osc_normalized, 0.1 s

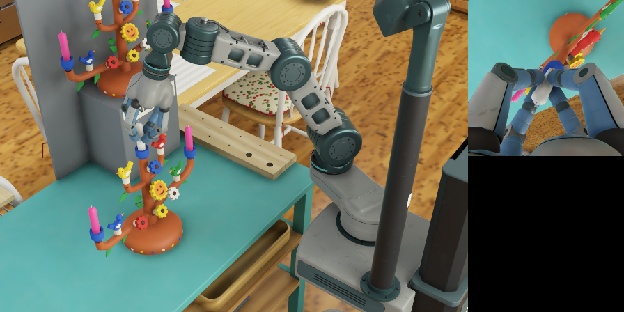R 523 294 1163, 19 22 -96, -98 -2 -20, 13, tips 0 -16 157, 16 0 157, 0 16 158, -17 0 157. Base. Camera -417 1143 2072, 49 -62 -62, -79 -61 -1

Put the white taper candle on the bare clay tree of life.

[0.000, 0.000, 0.000, 0.000, 0.000, 0.000, 0.81, 0.000, -0.017, 0.003, 0.023, 0.000, 0.006, 0.000, 0.026, 0.006, -0.023, 0.000, 0.006, 0.000, 0.000, 0.000]
